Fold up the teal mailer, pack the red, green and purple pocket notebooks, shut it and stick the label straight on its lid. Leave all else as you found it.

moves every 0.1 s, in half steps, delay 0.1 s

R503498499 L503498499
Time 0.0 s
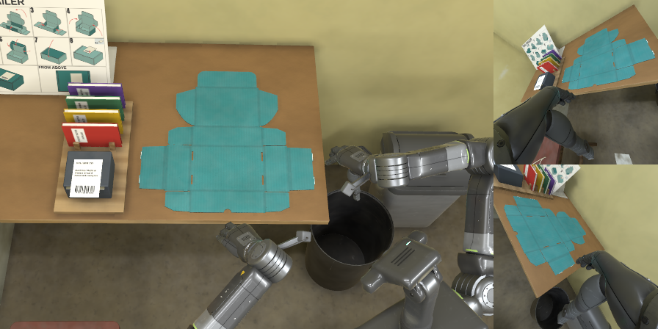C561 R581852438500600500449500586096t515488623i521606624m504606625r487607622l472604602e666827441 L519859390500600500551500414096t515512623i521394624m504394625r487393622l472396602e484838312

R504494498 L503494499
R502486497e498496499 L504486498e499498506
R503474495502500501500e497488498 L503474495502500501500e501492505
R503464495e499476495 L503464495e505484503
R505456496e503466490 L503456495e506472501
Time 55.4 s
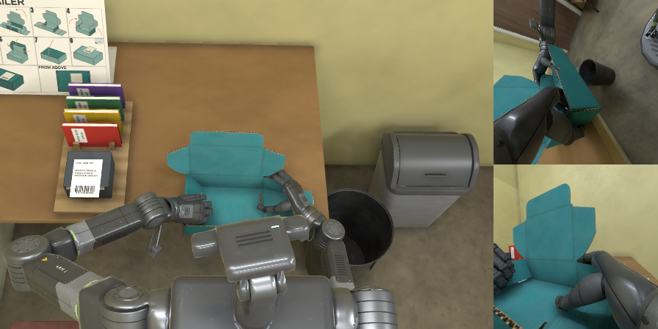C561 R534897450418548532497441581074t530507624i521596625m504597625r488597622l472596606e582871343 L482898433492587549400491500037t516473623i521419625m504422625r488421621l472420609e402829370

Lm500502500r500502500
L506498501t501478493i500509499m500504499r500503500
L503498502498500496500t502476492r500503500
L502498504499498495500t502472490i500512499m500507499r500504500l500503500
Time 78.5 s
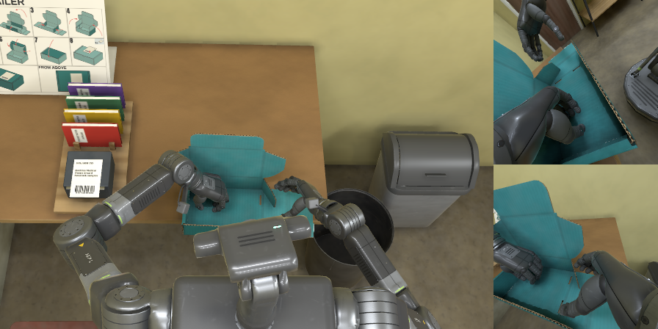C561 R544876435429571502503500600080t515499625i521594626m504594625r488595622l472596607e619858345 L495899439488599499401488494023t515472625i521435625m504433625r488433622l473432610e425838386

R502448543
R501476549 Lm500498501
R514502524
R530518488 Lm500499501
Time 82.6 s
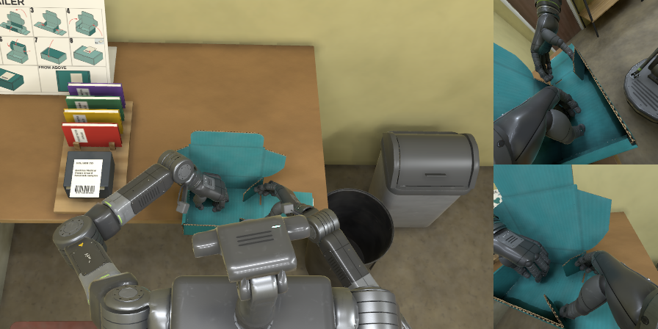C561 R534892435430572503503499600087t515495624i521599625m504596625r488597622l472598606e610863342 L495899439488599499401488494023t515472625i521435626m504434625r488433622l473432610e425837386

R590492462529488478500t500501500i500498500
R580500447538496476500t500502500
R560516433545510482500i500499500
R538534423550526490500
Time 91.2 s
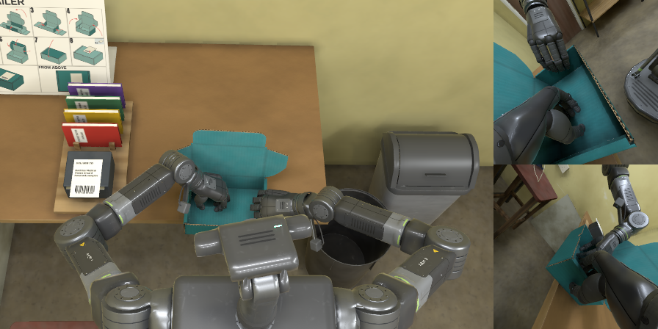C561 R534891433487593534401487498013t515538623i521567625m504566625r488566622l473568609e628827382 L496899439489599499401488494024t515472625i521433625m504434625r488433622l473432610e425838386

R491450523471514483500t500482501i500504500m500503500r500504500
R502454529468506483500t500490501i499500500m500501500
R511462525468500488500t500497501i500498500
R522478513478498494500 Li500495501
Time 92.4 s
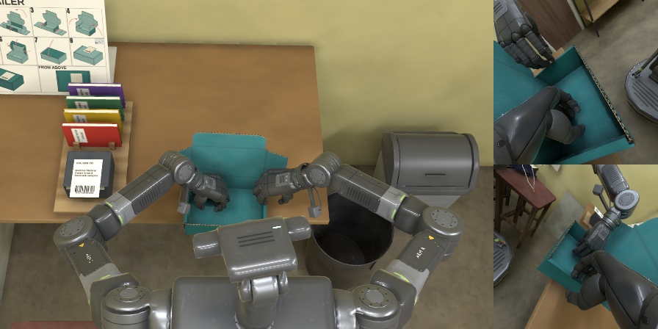C561 R538883437498600510400497504029t515524624i521566624m504570625r488570622l473573609e624822389 L496899439489599499401489494024t515472625i521433626m504434625r488433622l473432610e425838386

Ri499506502
Ri499507502 Li500498501
Ri500507502
Ri500508503
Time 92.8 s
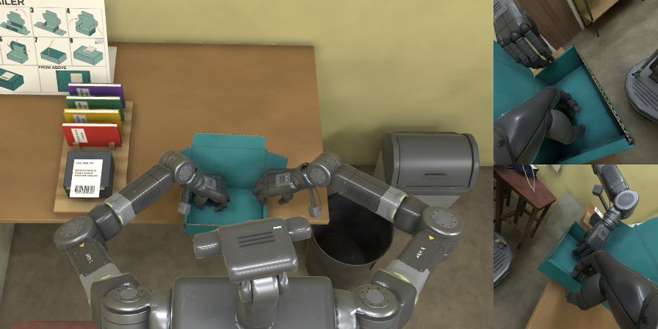C561 R538883436498600509400498504029t515524624i521567624m504570625r488570622l473573609e624822389 L496899439489599499401489494024t515472625i521433625m504434625r488433622l473432610e425838386

Rt500502500i500504502m500499500r500498500l500497500 L492504498501502503500t500502500i501497501m500499500r500499500l500498500
Rt500507498i500499500m500498499 L491482495503504502500
Rt501513497i500496499m500496499 L492454493505506499500
R506522501t501514497i500496499m500496499 L496424495510506494500i500501500m500499500
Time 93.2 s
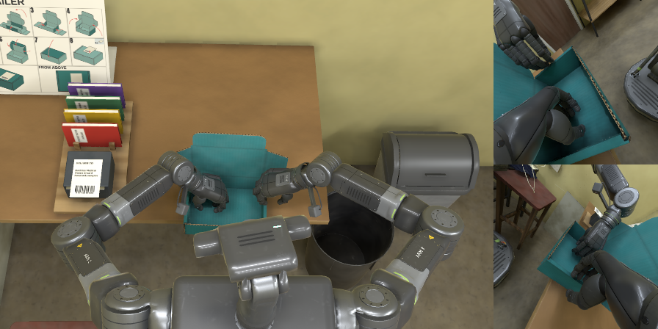C561 R538883437498600509400498504017t516533622i521562623m504567625r488568622l473570609e624822389 L495894438489599503401490496027t515474625i522430626m504433625r487433622l473430610e422836385

R505514499t501509498 L490420494512508491500i500502500
R504502498t499491502i500508503m500501501 L477432491512508491500
R492494493505500496500i500510504 L457452491512508491500t500501500
R477488484514500496500i500510504 L439472490513506489500
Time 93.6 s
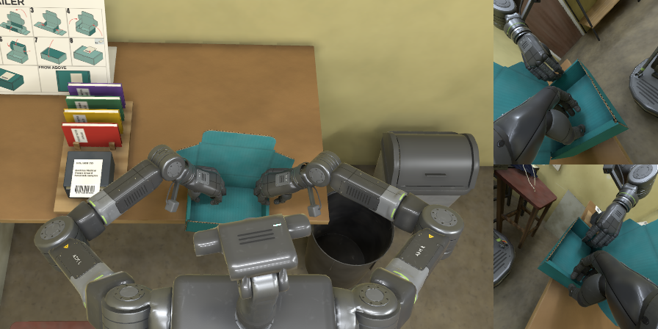C561 R538883437500600509400499504021t515530623i521565625m504567625r488568622l473570609e624821389 L491882437495599511400495501027t515474624i521432626m504433625r487433622l473430610e413832381

R470496480515500497500i500507502 L439496490511504490500
R477512484512500500500i500501500e496504502 L455518490507504492500e468494467
R487528490i500497499 L475532495
R498534496 L488538500
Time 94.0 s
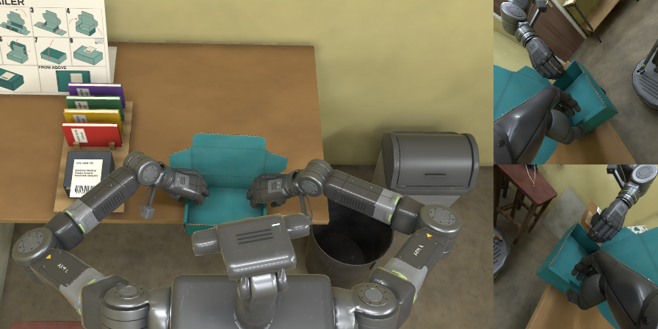C561 R533886434501599517400500504027t515526624i521569626m504568625r488568622l473570609e623822389 L481885436501599517400501503027t515474624i521432626m504433625r487433622l473430610e406831374

R501528498 L498528499
L499514497
hold
L499498497
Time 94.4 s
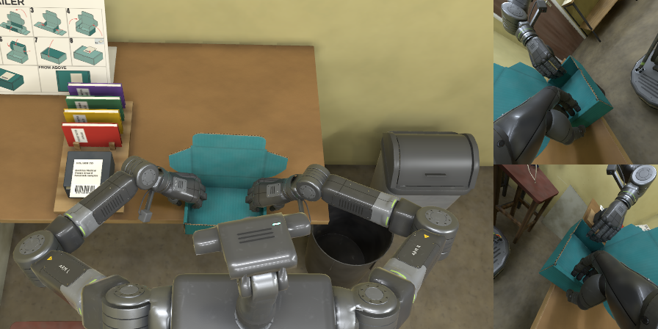C561 R533889434500599517400500504026t515526624i521568626m504568625r488568622l473570609e622824389 L480888436501599517400501503027t515474624i521432626m504433625r487433622l473430610e407832373

hold
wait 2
R499498497
R500498496 L500496496
R500498496
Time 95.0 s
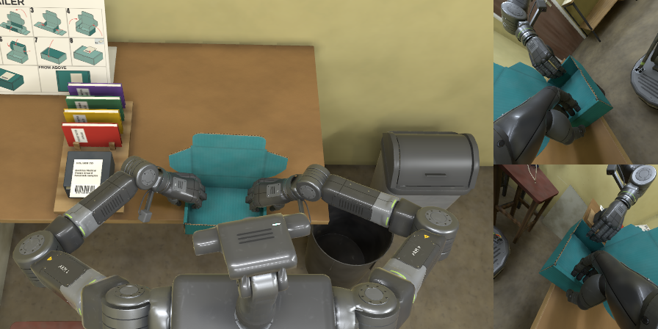C561 R533889434500599517400500504026t515526624i521568626m504568625r488568622l473570609e622824389 L480888436501599517400500503027t515474624i521432626m504433625r487433622l473430610e407832373

hold
hold
hold
R501506498t500504501i500493500m500494500r500494500l500494500 L501506498t500494500i500507500m500506500r500506500l500506500
R501512498t500510501i500488500m500489500r500489500l500489500 L501512498t500489500m500511500r500511500l500511500
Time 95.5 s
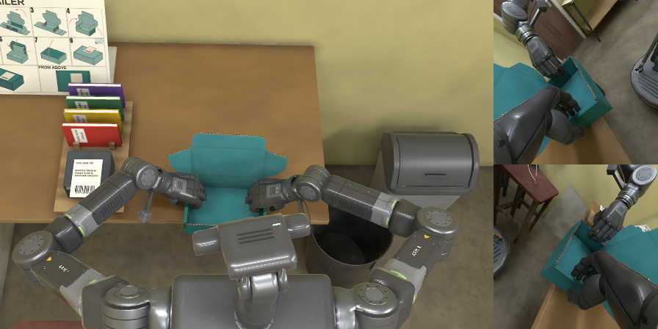C561 R533889434500599517400500504026t515526624i521568626m504567625r488568622l473570609e622824389 L480888436501599517400500503027t515474624i521432626m504433625r487433622l473430610e406832373

R501510498t500503499i500497499m500499499r500493500l500494500 L502510497i500507499m500505500r500505500l500508500
Rt501509498i500495499m500497499r500494500l500494500 Lt500495500i500507500m500506500r500505500l500506499
Rt500504500i500498500m500496500 Lt500500499i499503499m500501499r500505500l500505500
Rt500503500i500497500m500498500 Lt501494498i499505499m500504499r500507500l500506500
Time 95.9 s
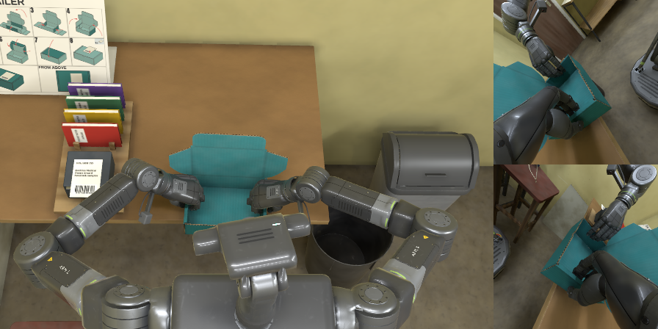C561 R533891434501599517400500504011t515534624i521560625m504562625r488559622l473561610e622825389 L481890435501599517400500503009t515464625i522441626m504441626r487441622l473440609e407833373

Rt500506498i500495498m500499499r500497499l500497500 Lt501489496i499506497m501504498r500503499l500504500
Rt501511495i500493497m500499498r500496499 Lt501487496i500506498r501504499 B503498501
Rm500498499 Lr501504498 B513492503
Rt501511496i499493498m500497499l500498499 Lt501488496i500506498m500503499r501504499l500501500 B527484506
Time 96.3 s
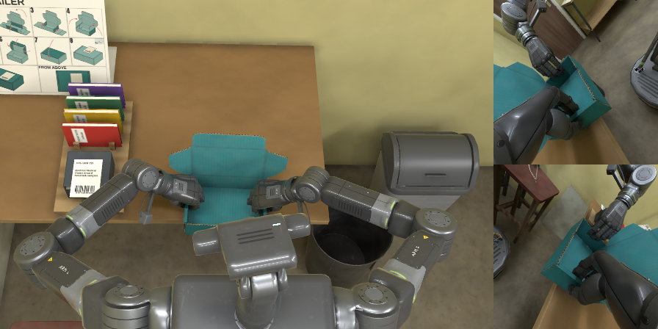C561 R533890434501598517400500504006t515537623i521558625m504559624r487558622l472558610e623825391 L481890436501599517400501503006t515463624i521443625m504442625r487443623l472444609e408833375

Rt501510497 Lr500504498 B539478509
R509506512r501496498 Lm500504499 B546474510
R503502506500500500500m500498500 Ll500501500 B548472511
B544474510
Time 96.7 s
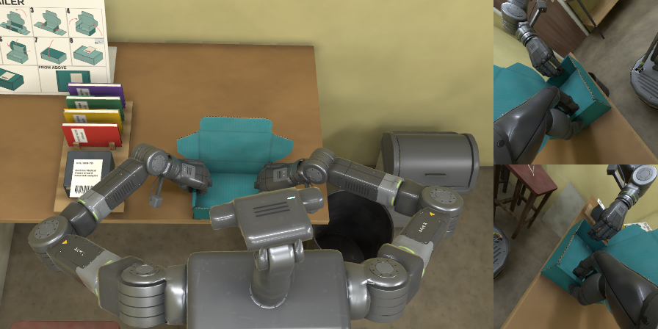C561 R541891453500599517400500501006t515537623i520557625m504558624r488557622l472557609e631825413 L488890453500599517400500501005t515463624i521443625m504443625r487443622l472445609e417833390

L495498492 B535479508
Rt501511496i500494498r500498499 Lt501490497i500505499m500502499r501503499 B523486505
Li500504499 B509494503
hold
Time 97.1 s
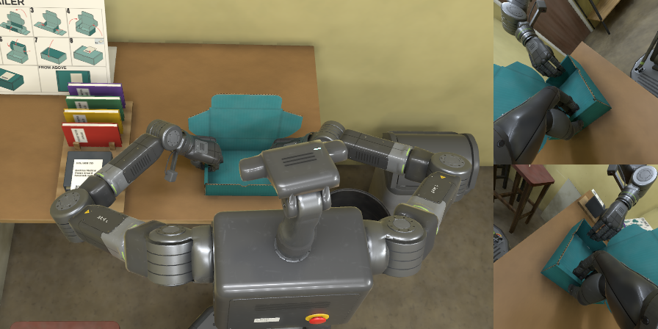C561 R546891467499598517400500498006t515537623i521557625m504558625r488558622l472556609e637824426 L493890466500599517400500499006t515463624i521443625m504443625r487443622l472445610e422833399

Lt500491497l501501499
Lt500492498
Lt500493498i499504499
Li499503499
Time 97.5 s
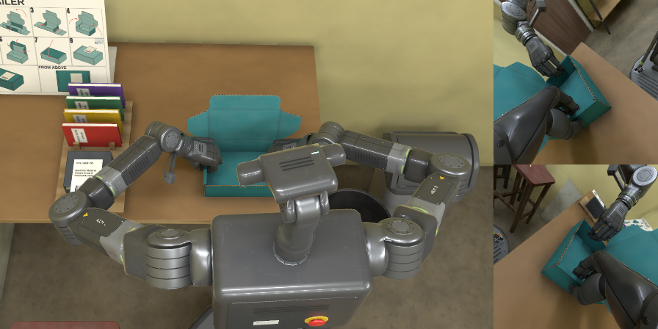C561 R545890465500598518400500498006t515537623i521557625m504558625r488558622l472557609e636825426 L492890464500599517400501498006t515463624i521443625m504442625r488443622l473445609e422833399

Rm500497499 Lm500502499l500499500
Lt500494498
hold
hold
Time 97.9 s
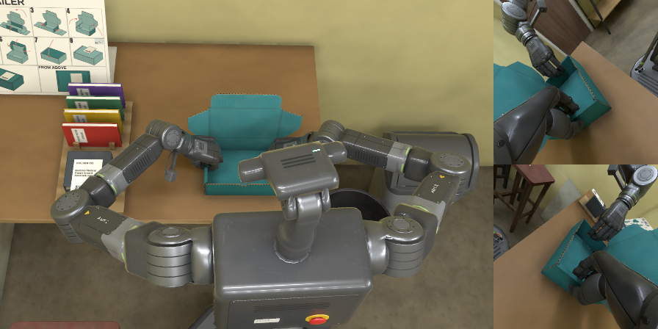C561 R545891466500598518400500498006t515537623i521557625m504558625r488558622l472557609e636825426 L493890465500599517400500498006t515464624i521443625m504442625r488443622l473444609e422833399

hold
R501496498t501508498i500495499m500498499r500498499l501500500 L501494498r500503499
R501490498t500503499i500498499m500499499r500499500l501500500 L501490498t500498500i500501500m500501500r500501500
R501480498t500499500i500501500m500501500r500501500l500501500 L501482498t500501500i500499500m500499500r500499500l500499500
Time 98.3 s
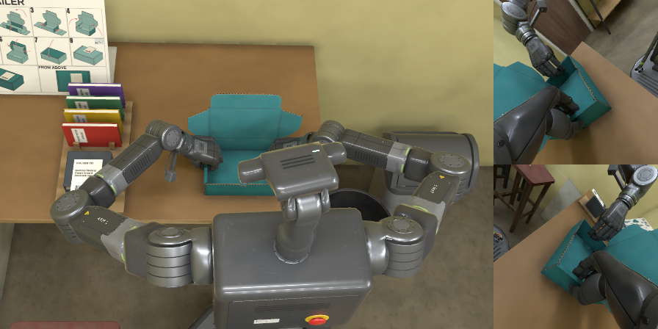C561 R545890466500598518400500498006t515537623i521557625m504558625r487558622l473557609e636824426 L493889465500599517400500498007t515464624i521443625m504442625r487443622l473444609e422833399

R501472498t500499500r500502500l499501500 L501472498t500501500i500498500m500498500r500499500l500498500
R503462499t500498500i500502500m500502500r500502500l499502500 L501460498t500502500i500498500m500498500r500498500l500497500
R505452499t500498500i500502500m500503500r500503500l500503500 L499452497500498500500t500503500i500497500m500497500r500497500l500497500
R513450498496506502500t500494500i500507500m500506500r500507500l500507500 L495448497499486497500t500506500i500495500m500495500r500493499l500493500
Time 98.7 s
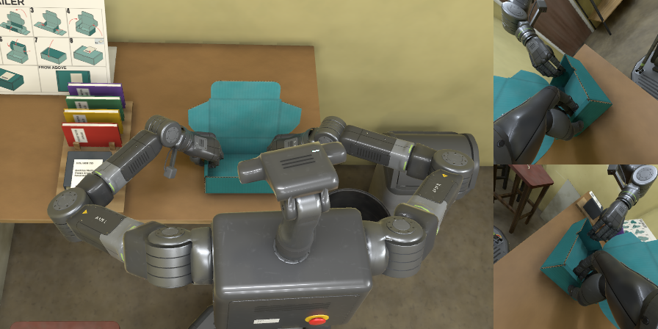C561 R546883466500598518400500499011t515535623i521560625m504560625r487560622l472559609e638822426 L493883465500599517400500498012t515466624i521440626m504440626r487440623l473441609e421830399

R523452497492512505500t500488501i500512500m500511501r500508499l500514500 L490450494500472496500t500511500i500490500m500490500r501493499l499487500
R538458499486522508500t500483501i500514500m500513501r500512500l499514501 L482454487501450491500t500511500i500490500m500490500r500489499l500488500
R548464498481530512500t500480501i500518500m500514501r500516500l500516501 L475458483500434488500l500490500
R553470496478536513500t500480500i500518500m500515500r500520500l500519500 L472462481499424486500
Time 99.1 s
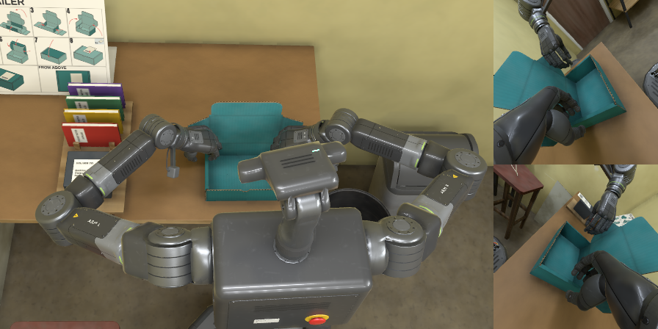C561 R552875466496600509401495513042t515518625i521576626m504575626r487574622l472575610e645818422 L489873463500599517406506467033t515477624i521429626m504429626r488429622l472428609e414826392

R556470496478536513500t500485500i500515500m500516500r500517500l501517498 L471462483500420484500
R557470498478536513500r500511500l501510498 L471462483500420484500
R557470498478536513500l501504499 L471462483499418486500
R549474499481532512500 L471462483499420486500
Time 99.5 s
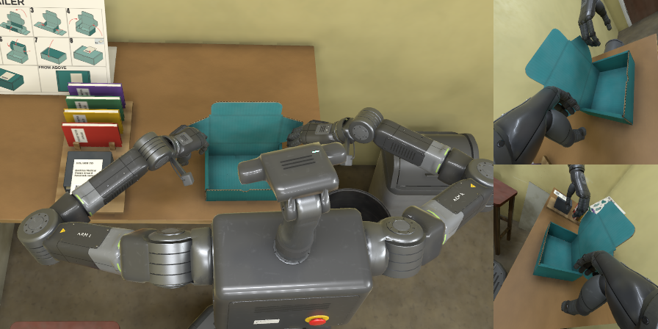C561 R563869465488599496408490539072t515503625i521590626m504590626r487591622l473591609e654814414 L483866460501599517439514422036t515479624i521428626m504428626r487428621l472426609e409825381

R540480498485526510500 L467462485499420486500
R523486500490516506500 L453468493500428488500
R510492499 L434474505499440490500
R503498499 L403482527499460495500
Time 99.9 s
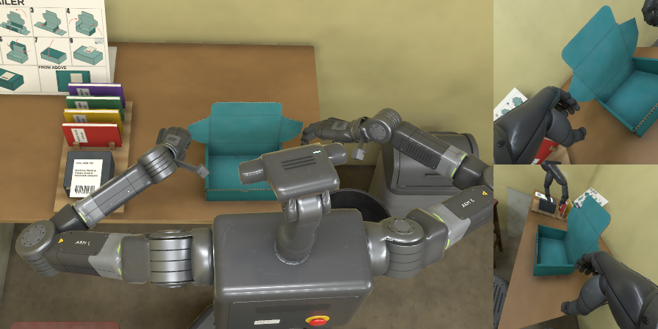C561 R569866465482598490415489551073t515503625i521590626m504590626r487591622l473591609e658812409 L473859459501598518486518403036t515479624i521428626m504428626r487428621l472426609e408826376

L379490545499478497500
L361494555500488500500
R500498500 L357496557500494500500
L357494557500494500500
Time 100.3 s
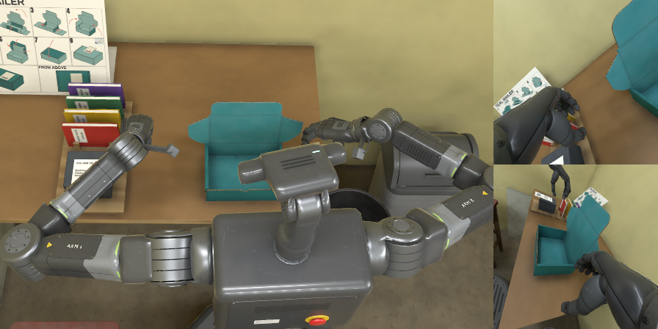C561 R569866465482598490415490551073t515503625i521590626m504590626r487591622l473591609e658812409 L447858469501599517497517402036t515479624i521428626m504428626r487428621l472426609e402815370

L363496556502494501500
L379506552502494501500
L399518545
L429530537
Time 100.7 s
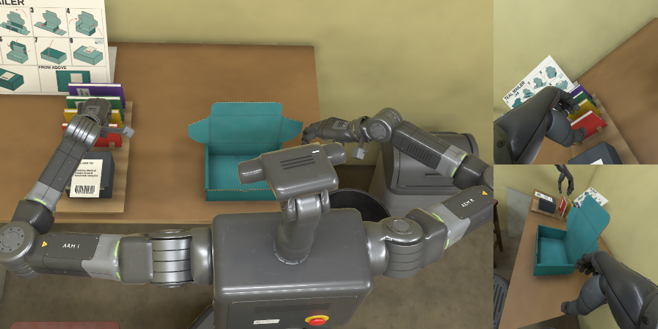C561 R569866465482598490415490551073t515503625i521590626m504590626r487591622l473591609e658812409 L422859480500598517501517402036t515479624i521428626m504428626r487428621l472426609e402813371

L449534531
L469530521
L482518510
L494508503
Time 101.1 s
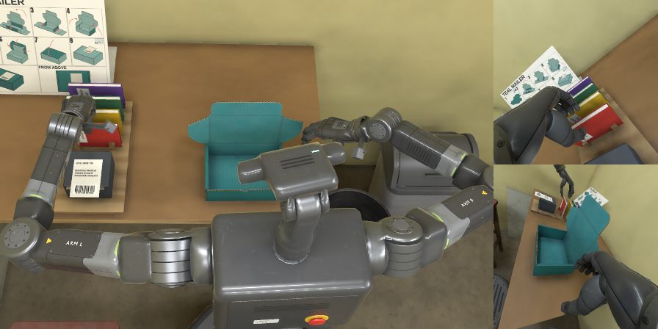C561 R569866465482598490415490551073t515503625i521590626m504590626r487591622l473591609e658812409 L413866485500598517501517402036t515479624i521428626m504428626r487428621l472426609e404817375

hold
L501498498
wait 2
L500502500498500499500t500495500i500506500m500506500r500505500l500505500
L500510500496498500500
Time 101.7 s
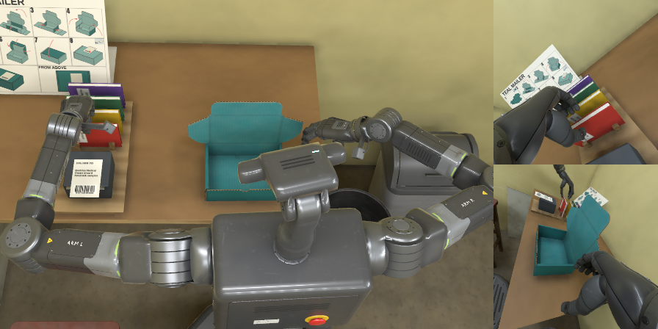C561 R569866465482598490415490551073t515503625i521590626m504590626r487591622l473591609e658812409 L413866485500599517501517401034t515478624i521429626m504429626r487428621l472427609e404817375

L501520503495498501500t500495500i500506500m500506500r500505500l500505500
L502528504493498500500t500496500i500506500m500506500r500505500l500505500
L501528503491498499500t500496500i500506500m500506500r500505500l500505500
L501522503491498499500t500496500i500506500m500506500r500505500l500505500
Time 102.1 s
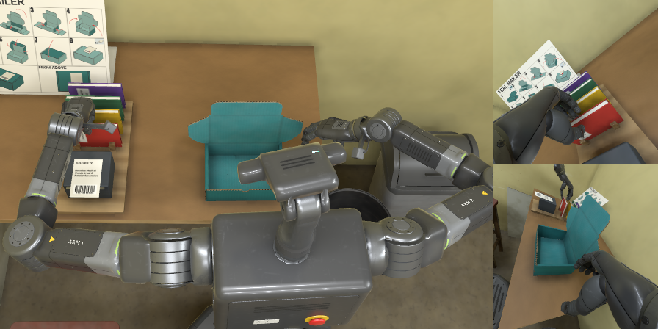C561 R569866465482598490415490551073t515503625i521590626m504590626r487591622l473591609e658812409 L413871485500599513502513401021t515473624i521436626m504436626r487434622l472433609e406820378

L501510503491500499500t500496500i500507500m500506500r500505500l500505500
L500502500491500499500t500496500m500505500r500505500l500505500
L500498500495500501500t500496500m500502499r500505500l500505500
L501500498496500502500t500499500i500503499m500502499r500505500l500505500
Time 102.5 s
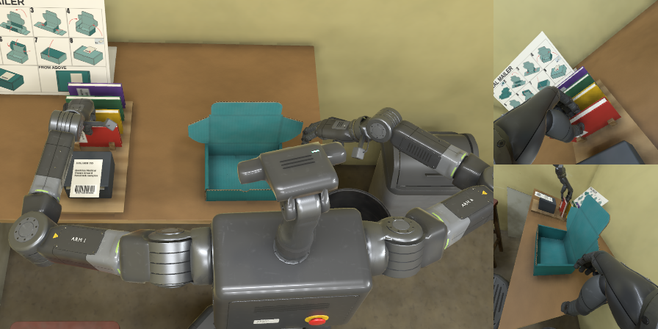C561 R569866465482598490415490551073t515503625i521590626m504590626r487591622l473591609e658812409 L413873486501600507503507400011t515469625i521443626m504442626r487441622l472439609e407821381

Lt501490497i500508497m500504498r500508500l500508500
Lt502481493i499512495m500506497r500503499
Lt503477491i499514495m501507497r501504498
Li499512495r501505498l501502499
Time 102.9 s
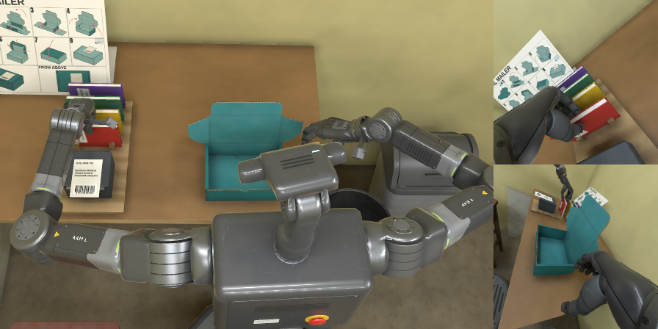C561 R569866465482598490415490551073t515503625i521590626m504590626r487591622l473591609e658812409 L413873486500600506502506400008t515467624i521445625m504444625r487444622l472445610e407821381

Lt502478492i500512495r501504499l501503499
Lt502479492m500506498r500503499
L502490497t502480493i499512496r500504498l501502499
L502480497t502481493i499511496m500505498
L502458497t501482494i499511496
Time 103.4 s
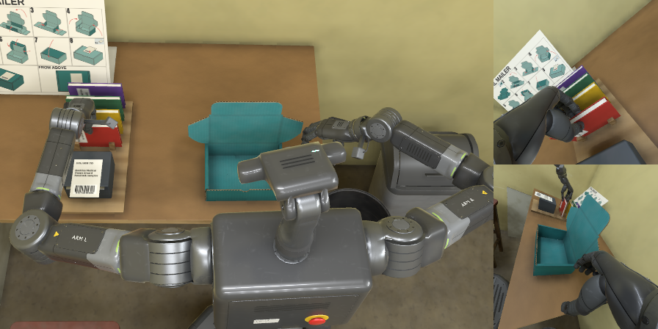C561 R569866465482598490415490551073t515503625i521590626m504590626r487591622l473591609e658812409 L413873486499600505502505400008t515467624i521444626m504444626r487444622l472446609e407821381

L502430497t501484495i499510496m500505498l500501500
L505400496t501486495m500505498
L510396494t501486496i499509497r501503499e489466503
L517392494t501487496m500503499e489462503
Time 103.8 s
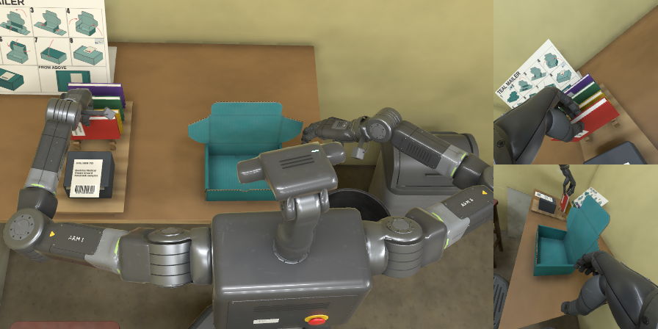C561 R569866465482598490415490551073t515503625i521590626m504590626r487591622l473591609e658812409 L413857485500600506502506400008t516467624i521444626m504444625r487445621l472447609e405815381

L529400487
L555430470503500499500
L581466450505500499500t500487496
L601494434507500500500
